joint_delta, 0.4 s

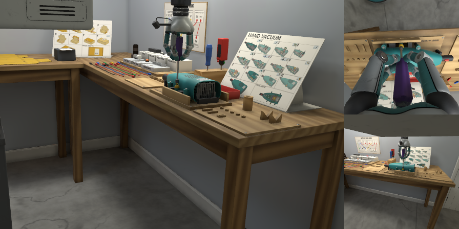R joints -26 46 89 1 43 -9, 598 268 1026, 1 2 -100, 82 57 2, 19, tips 0 -19 146, 19 -6 146, 10 14 145, -9 13 144, -16 -5 145. Torso joints 856. Base. Camera -69 -916 1179, 46 84 -27, 88 -47 4

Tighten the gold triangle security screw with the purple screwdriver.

R503507487512517012485t501520487i470501480m490483488r509487491l520503488 B500500500
